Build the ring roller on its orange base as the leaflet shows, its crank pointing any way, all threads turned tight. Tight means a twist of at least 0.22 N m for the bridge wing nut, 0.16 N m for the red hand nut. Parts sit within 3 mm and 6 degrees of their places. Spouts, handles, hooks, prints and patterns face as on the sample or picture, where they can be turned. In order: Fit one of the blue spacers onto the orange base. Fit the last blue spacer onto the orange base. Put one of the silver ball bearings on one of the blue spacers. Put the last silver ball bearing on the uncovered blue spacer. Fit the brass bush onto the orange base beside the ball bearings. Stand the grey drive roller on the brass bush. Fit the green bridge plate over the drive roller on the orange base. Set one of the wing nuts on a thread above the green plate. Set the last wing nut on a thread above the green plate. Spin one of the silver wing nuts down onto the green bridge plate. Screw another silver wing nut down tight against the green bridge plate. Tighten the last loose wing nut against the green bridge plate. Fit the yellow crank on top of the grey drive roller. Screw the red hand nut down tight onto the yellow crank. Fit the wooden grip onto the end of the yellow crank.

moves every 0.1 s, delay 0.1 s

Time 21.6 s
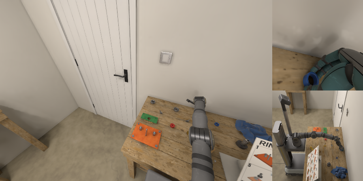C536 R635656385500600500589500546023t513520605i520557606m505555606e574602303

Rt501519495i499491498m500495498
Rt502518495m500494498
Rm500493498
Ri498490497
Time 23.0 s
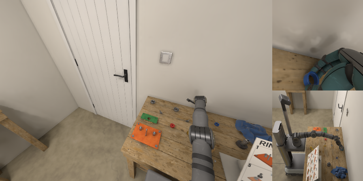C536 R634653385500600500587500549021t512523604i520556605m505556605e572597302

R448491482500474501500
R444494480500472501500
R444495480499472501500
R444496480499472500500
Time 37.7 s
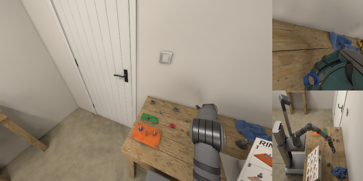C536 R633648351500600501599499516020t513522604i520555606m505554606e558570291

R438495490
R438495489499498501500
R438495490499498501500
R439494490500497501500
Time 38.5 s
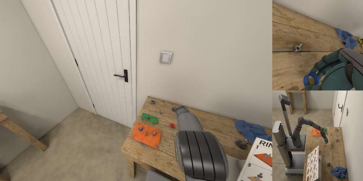C536 R587644343501600501597499522020t513522604i520555606m505554606e537557272

R439495490499497501500
R439495490
R439495490500498501500
R439495490500498500500
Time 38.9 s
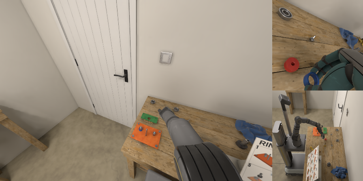C536 R564642339500600500597500525020t513522604i520555606m505554606e534555263

R440496490500497500500t500517495i499491497
R443499491
R449503492499498500500
R466509495
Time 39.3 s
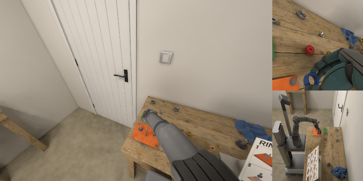C536 R542641336501600501596499528020t512522604i520555605m505554606e531554259

R483514497
R496511499
hold
hold
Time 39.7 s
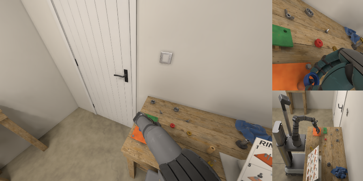C536 R532645334501600500596499529020t512522604i520555605m505554606e526556260

hold
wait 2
R502500501
hold
hold
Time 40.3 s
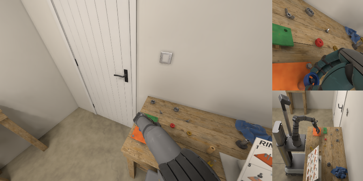C536 R533645334501600500596499529020t512522604i520555605m505554606e526556260

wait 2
R502499499
R503500497
R503502498t502517495
R502504499
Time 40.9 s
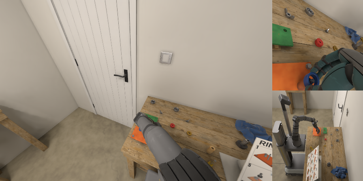C536 R533645334501600500596499529020t512522604i520555605m505554606e526556260

R502506500
R502506500
R502506500
R501506500
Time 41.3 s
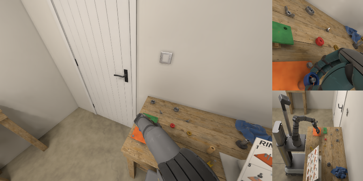C536 R533647333501600500596499529020t512522604i520555605m505554606e526557260

R501507500
R501507500
R501506500
R501506500
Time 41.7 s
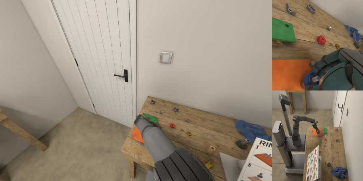C536 R533650333501600500596499529020t512522604i520555605m505554606e524558261

R501506500
R501506500
R501506500t502514496i499493498m500493497
R501504500t501506499i499497499m500497499
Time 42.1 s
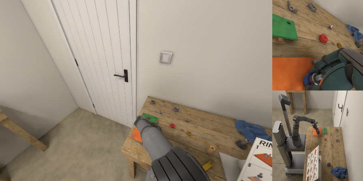C536 R533652333501600500596499529020t512522604i520555605m505554606e523558262

R501502500t500499500i500501500m500501500
Ri500501500m500501500
Rt500499500i500502500m500502500
Rt500498500i500502500m500502500
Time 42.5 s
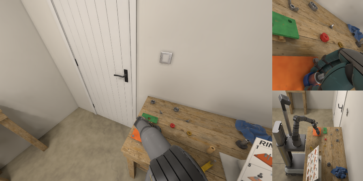C536 R533653333501600500596499529024t512520605i520557605m505556606e522559262

Rt500496500i500504500m500505500
Rt500493500i500507500m500508500
Rt500495500
hold
